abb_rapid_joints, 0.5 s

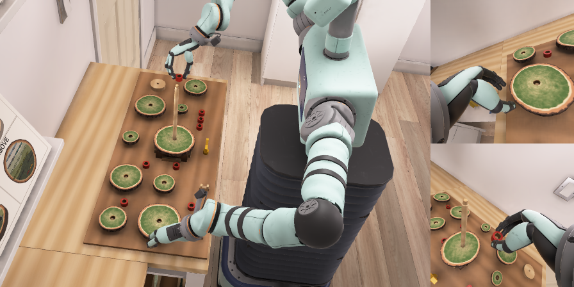R joints 124 64 -111 127 73 -45 119, 459 -60 242, -4 35 -93, 99 13 0, 18, tips 13 24 105, 20 55 106, 5 55 105. L joints 48 100 -79 122 27 -34 128, 428 395 55, 15 -31 -94, -90 -43 0, 38, tips 13 -14 104, 17 -65 105, 3 -65 105. Torso joints 242. Base. Camera 347 1019 1083, -2 -69 -72, -99 -8 10
T_ROB_R: MoveAbsJ [124.0,64.3,-111.2,127.3,73.3,-45.4,118.9], vmax, fine, tool0;
T_ROB_R: g_MoveTo 18.4;
T_ROB_R: Set_thumb [12.9,24.0,104.7];
T_ROB_R: Set_index [20.4,55.3,105.7];
T_ROB_R: Set_middle [5.1,54.7,104.7];
T_ROB_L: MoveAbsJ [48.4,100.5,-79.3,122.1,27.4,-33.7,127.6], vmax, fine, tool0;
T_ROB_L: g_MoveTo 38.3;
T_ROB_L: Set_thumb [12.5,-13.9,104.5];
T_ROB_L: Set_index [17.4,-64.7,105.3];
T_ROB_L: Set_middle [3.4,-65.0,105.0];
Set_torso [241.7];
Set_base [0.0,0.0,0.0];

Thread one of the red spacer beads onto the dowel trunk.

T_ROB_R: MoveAbsJ [132.1,55.8,-108.1,119.7,88.5,-47.3,115.6], vmax, fine, tool0;
T_ROB_R: g_MoveTo 17.0;
T_ROB_R: Set_thumb [12.9,25.2,104.6];
T_ROB_R: Set_index [20.1,53.5,105.3];
T_ROB_R: Set_middle [5.0,55.3,104.0];
T_ROB_L: MoveAbsJ [48.4,100.3,-79.3,121.9,27.5,-33.8,127.5], vmax, fine, tool0;
T_ROB_L: g_MoveTo 38.2;
T_ROB_L: Set_thumb [12.7,-13.4,104.6];
T_ROB_L: Set_index [17.8,-64.8,105.4];
T_ROB_L: Set_middle [3.4,-64.9,105.0];
Set_base [-0.1,0.1,0.0];
